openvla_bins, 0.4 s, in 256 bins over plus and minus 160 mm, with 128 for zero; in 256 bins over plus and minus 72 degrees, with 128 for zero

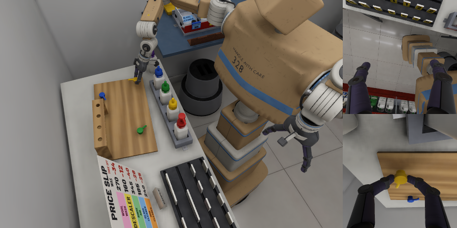R -188 -187 1304, -36 58 73, 17 81 -56, 22, tips 0 -18 145, 0 20 146. L 341 107 739, 0 56 83, -57 -68 46, 126, tips 0 75 146, 0 -74 147. Base. Camera 1876, 0 -56 -83

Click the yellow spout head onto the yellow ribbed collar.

158 117 50 136 109 84 13 128 128 128 128 128 127 128 128 128 128 128 128 255 128 128 128 128 128 128 128 128 128
